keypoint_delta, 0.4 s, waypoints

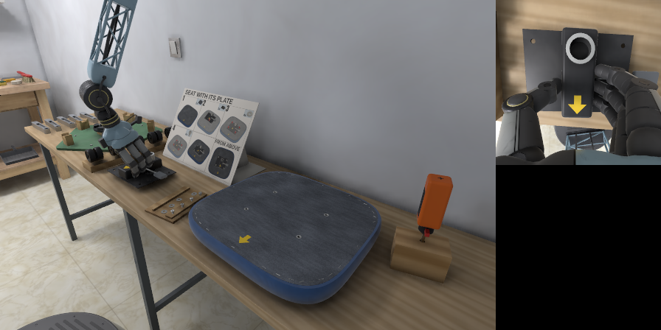R -412 454 982, 19 95 22, 76 0 -65, 50, tips 0 -38 176, 30 35 178, 0 35 178, -30 35 177. Base. Camera 1288, -1 43 91, 100 2 0

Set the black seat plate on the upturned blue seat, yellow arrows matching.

R529422491514498493491499513t500531490i500483496m500482495r500488498 B500500500
